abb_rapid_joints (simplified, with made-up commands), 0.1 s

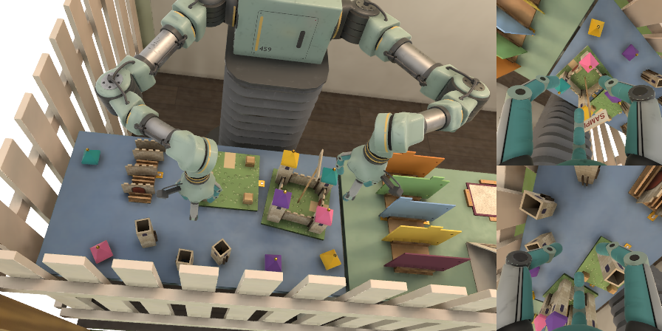R joints 80 36 -75 94 -142 120 17, 548 -197 169, 7 0 -100, -100 4 -7, 59, tips 0 -38 146, 32 19 147, -32 19 147. L joints 100 38 -85 98 -124 125 -6, 505 198 287, 0 0 -100, 92 -39 0, 68, tips 0 42 147, 36 -21 147, -36 -21 147. Torso joints 390. Base. Camera 951 -149 1129, -49 8 -87, -4 99 11
T_ROB_R: MoveAbsJ [79.7,36.2,-74.9,94.1,-142.0,119.8,17.2], v10, fine, tool0;
T_ROB_R: g_MoveTo 58.8;
T_ROB_R: Set_thumb [0.0,-37.7,146.3];
T_ROB_R: Set_index [32.1,18.8,146.7];
T_ROB_R: Set_middle [-32.3,18.5,146.7];
T_ROB_L: MoveAbsJ [100.4,38.4,-85.0,97.6,-124.2,124.9,-6.1], v10, fine, tool0;
T_ROB_L: g_MoveTo 68.2;
T_ROB_L: Set_thumb [0.0,42.2,147.1];
T_ROB_L: Set_index [36.3,-21.2,146.7];
T_ROB_L: Set_middle [-36.3,-21.2,146.7];
Set_torso [390.5];
Set_base [0.0,0.0,0.0];

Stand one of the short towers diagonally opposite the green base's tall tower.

T_ROB_R: MoveAbsJ [79.6,30.5,-74.8,76.4,-143.5,114.4,9.7], v800, fine, tool0;
T_ROB_R: Set_thumb [0.0,-37.8,146.2];
T_ROB_R: Set_index [31.8,18.5,146.7];
T_ROB_R: Set_middle [-32.3,18.4,146.7];
T_ROB_L: MoveAbsJ [100.3,38.4,-85.0,97.7,-124.2,124.9,-6.0], v10, fine, tool0;
T_ROB_L: g_MoveTo 68.9;
T_ROB_L: Set_thumb [0.0,42.6,146.4];
T_ROB_L: Set_index [36.9,-21.5,146.8];
T_ROB_L: Set_middle [-36.9,-21.5,146.7];
Set_base [0.1,-0.2,0.0];
